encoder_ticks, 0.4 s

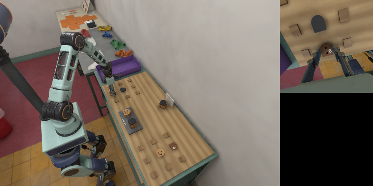R joints -48 44 -6 107 9 29 36, 374 324 45, 0 0 -100, -1 -100 0, 48. Torso joints 387. Base. Camera 216 -612 995, 28 62 -73, 90 -44 -3
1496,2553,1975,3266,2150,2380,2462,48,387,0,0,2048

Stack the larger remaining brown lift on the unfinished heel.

1548,2471,1971,3335,2137,2394,2413,45,387,0,0,2048
